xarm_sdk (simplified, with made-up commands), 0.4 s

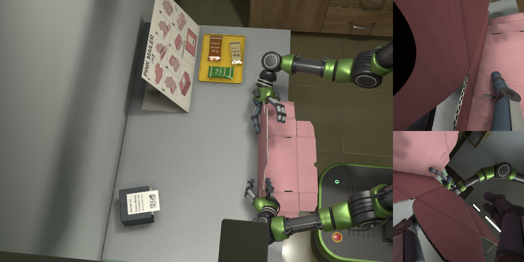R 519 -92 139, -23 97 -6, -70 -13 70, 92, tips 0 -55 145, 12 54 147, -12 54 147. L 564 110 42, 48 -78 -40, -87 -35 -36, 54, tips 0 73 147, 12 1 142, -12 2 142. Base. Camera 595 726 1831, 10 -41 -91, -99 -11 -6
right.set_servo_cartesian([518.7, -92.4, 139.3, 94.6, 45.4, -163.3])
right.set_gripper_position(623)
right.move_thumb(0.0, -55.5, 145.4)
right.move_index(11.5, 54.0, 146.8)
right.move_middle(-11.5, 54.0, 146.8)
left.set_servo_cartesian([564.3, 109.5, 42.1, -138.1, -57.2, -105.3])
left.set_gripper_position(366)
left.move_thumb(0.0, 72.7, 146.5)
left.move_index(11.5, 0.7, 142.4)
left.move_middle(-11.5, 2.1, 141.7)
base.move(0.0, 0.0, 0.0)

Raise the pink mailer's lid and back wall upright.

right.set_servo_cartesian([543.4, -130.0, 121.1, 100.2, 40.6, -168.8])
right.set_gripper_position(617)
right.move_thumb(0.0, -54.7, 145.5)
right.move_index(11.5, 54.2, 146.5)
right.move_middle(-11.5, 54.2, 146.5)
left.set_servo_cartesian([561.2, 111.1, 29.0, -134.7, -53.3, -108.8])
left.set_gripper_position(392)
left.move_thumb(0.0, 83.0, 141.7)
left.move_index(11.5, 8.3, 133.7)
left.move_middle(-11.5, 9.3, 132.2)
base.move(0.1, 0.0, 0.0)
